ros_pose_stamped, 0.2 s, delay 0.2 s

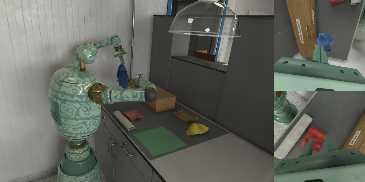R 409 -159 1064, 4 46 -89, 78 54 32, 39. L 514 106 1289, 34 -9 -94, -82 45 -34, 1. Base. Camera -532 -1219 1644, 64 69 -34, 74 -67 5
right_pose: {position: {x: 0.4086, y: -0.1591, z: 1.0642}, orientation: {x: -0.423, y: -0.875, z: -0.221, w: 0.081}}
right_gripper: {position: 0.0394}
left_pose: {position: {x: 0.5136, y: 0.1064, z: 1.2889}, orientation: {x: -0.506, y: 0.844, z: -0.127, w: 0.122}}
left_gripper: {position: 0.0014}
base: {forward: 0.0000, left: 0.0000, turn_left: 0.000}

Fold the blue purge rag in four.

right_pose: {position: {x: 0.4232, y: -0.1327, z: 1.0670}, orientation: {x: -0.500, y: -0.811, z: -0.284, w: 0.107}}
left_pose: {position: {x: 0.5136, y: 0.1061, z: 1.2895}, orientation: {x: -0.423, y: 0.889, z: -0.114, w: 0.133}}
left_gripper: {position: 0.0000}
base: {forward: 0.0000, left: 0.0002, turn_left: 0.000}
